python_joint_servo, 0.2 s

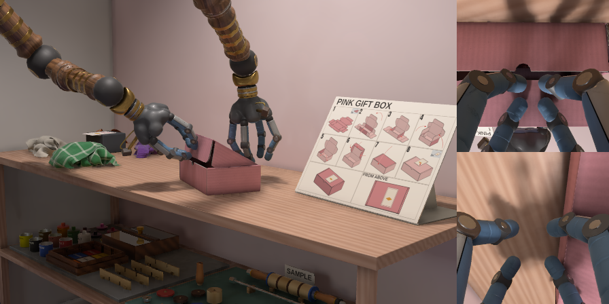R joints 17 82 -125 55 96 -51 -83, 865 -175 83, 15 -3 -99, -55 83 -11, 55, tips 0 -37 179, 37 0 179, 0 37 179, -38 0 179. L joints 24 48 -109 101 -9 -75 42, 662 -116 112, 78 -16 -60, -28 78 -57, 27, tips 0 24 179, 24 -1 179, 1 -23 178, -23 1 178. Torso joints 492. Base. Camera -233 -1665 373, 55 82 -15, 83 -56 0
right.servo_j([0.305, 1.427, -2.175, 0.960, 1.673, -0.897, -1.447])
right.gripper.move(0.055)
right.move_thumb(0.000, -0.037, 0.179)
right.move_index(0.037, 0.000, 0.179)
right.move_middle(0.000, 0.037, 0.179)
right.move_ring(-0.038, 0.000, 0.179)
left.servo_j([0.413, 0.837, -1.910, 1.766, -0.157, -1.313, 0.735])
left.gripper.move(0.027)
left.move_thumb(0.000, 0.024, 0.179)
left.move_index(0.024, -0.001, 0.179)
left.move_middle(0.001, -0.023, 0.178)
left.move_ring(-0.023, 0.001, 0.178)
torso.move(0.492)
base.move(0.000, 0.000, 0.000)

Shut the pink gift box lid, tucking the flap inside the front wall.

right.servo_j([0.305, 1.426, -2.180, 0.968, 1.668, -0.891, -1.439])
right.gripper.move(0.061)
right.move_thumb(0.000, -0.038, 0.179)
right.move_index(0.040, 0.002, 0.180)
right.move_middle(0.005, 0.044, 0.181)
left.servo_j([0.411, 0.839, -1.906, 1.763, -0.151, -1.311, 0.732])
left.gripper.move(0.028)
left.move_index(0.024, 0.000, 0.179)
left.move_middle(-0.002, -0.025, 0.179)
left.move_ring(-0.024, 0.000, 0.179)
